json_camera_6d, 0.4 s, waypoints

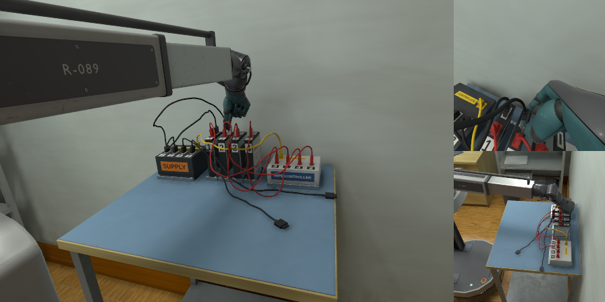R 3 -98 934, -24 90 36, 37 -26 89, 2, tips 13 32 122, 15 66 123, 7 32 69, -8 28 64, -17 31 56. Base. Camera 386, -9 -95 -31
{"arm": {"position": [0.003, -0.098, 0.934], "rotation": [-0.897, -0.348, 0.271, 0.370, -0.257, 0.893], "gripper": 0.002, "thumb": [0.013, 0.032, 0.122], "index": [0.015, 0.066, 0.123], "middle": [0.007, 0.032, 0.069], "ring": [-0.008, 0.028, 0.064], "little": [-0.017, 0.031, 0.056]}, "base": [0.000, 0.000, 0.000]}

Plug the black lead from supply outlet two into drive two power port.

{"arm": {"position": [-0.001, -0.093, 0.938], "rotation": [-0.897, -0.346, 0.276, 0.370, -0.244, 0.896], "gripper": 0.000, "thumb": [0.015, 0.042, 0.119], "index": [0.016, 0.056, 0.121], "middle": [0.007, 0.032, 0.069], "ring": [-0.008, 0.028, 0.062], "little": [-0.017, 0.031, 0.056]}, "base": [0.000, 0.000, 0.000]}
